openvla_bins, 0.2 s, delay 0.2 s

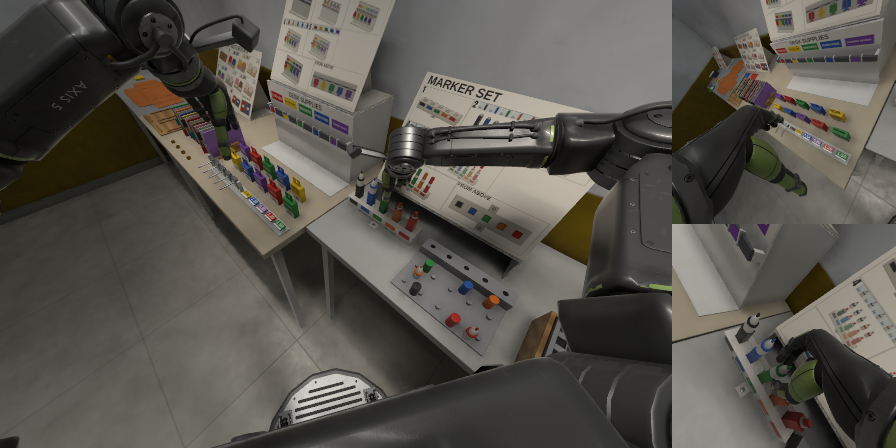R 143 -85 623, 1 66 75, 26 -72 64, 28, tips 15 25 124, 24 68 125, 6 68 125, -10 40 65, -22 40 58. L -211 -171 443, 0 66 75, 21 74 -64, 96, tips 15 12 123, 21 -106 124, 4 -106 125, -13 -107 122, -28 -104 102. Base. Camera 523, 0 -66 -75

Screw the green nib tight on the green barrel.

128 129 128 128 87 81 75 128 128 128 128 128 128 128 128 128 128 128 128 128 128 128 128 128 128 128 128 128 255 128 128 128 128 128 128 128 128 128 128 128 128 128 128 128 128 128 128
